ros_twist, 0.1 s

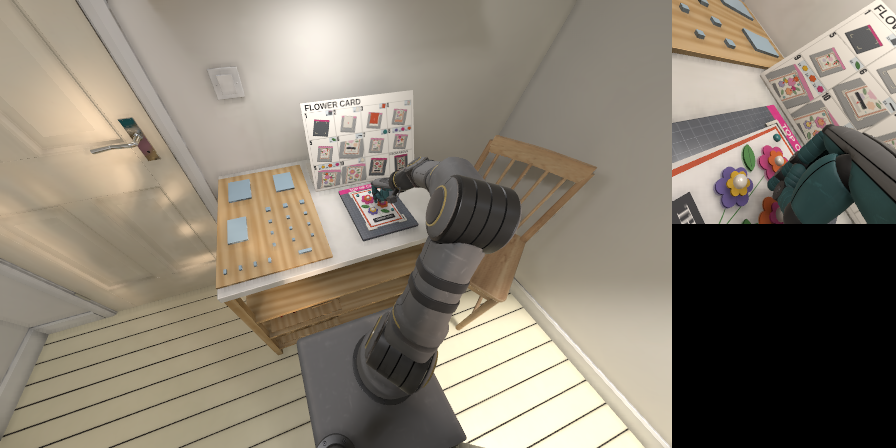R 500 -170 40, 5 2 -100, 95 31 5, 0, tips 18 37 68, 15 40 105, 5 36 62. Base. Head -18 50. Camera 13 135 578, 61 -20 -77, -31 -95 0

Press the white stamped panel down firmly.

twist: {linear: {x: 0.000, y: 0.001, z: -0.027}, angular: {x: 0.03, y: 0.01, z: 0.02}}
gripper: {position: 0.000}
thumb: {thumb_x: 0.000, thumb_y: 0.000, thumb_z: 0.000}
index: {index_x: 0.000, index_y: 0.000, index_z: 0.000}
middle: {middle_x: 0.000, middle_y: 0.000, middle_z: 0.000}
cmd_vel: {linear: {x: 0.000, y: 0.000}, angular: {z: 0.00}}
head: {pan: 0.00, tilt: 0.00}
